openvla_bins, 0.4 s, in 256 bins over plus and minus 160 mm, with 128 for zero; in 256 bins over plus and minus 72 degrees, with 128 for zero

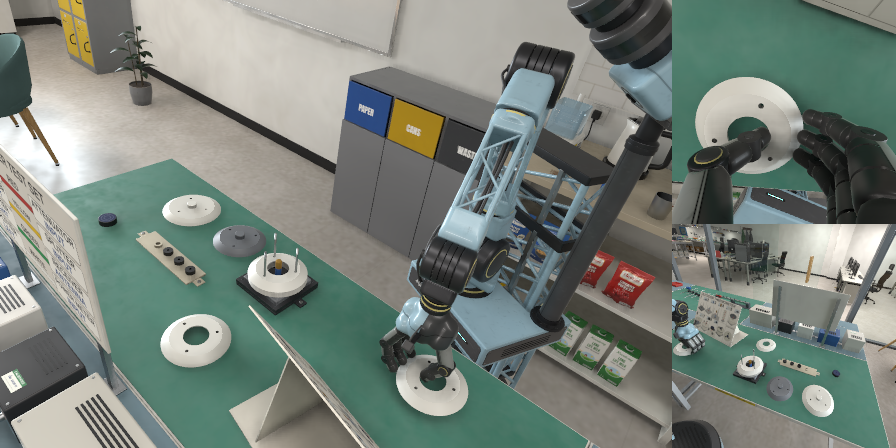R 167 298 972, -12 82 57, -77 -43 47, 34, tips 0 -29 175, 30 32 178, 0 28 178, -30 24 178. Base. Camera 826, 12 -81 -57

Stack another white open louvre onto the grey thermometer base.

118 60 92 129 127 128 31 128 131 127 128 127 128 128 125 127 128 126 128 128 128 128
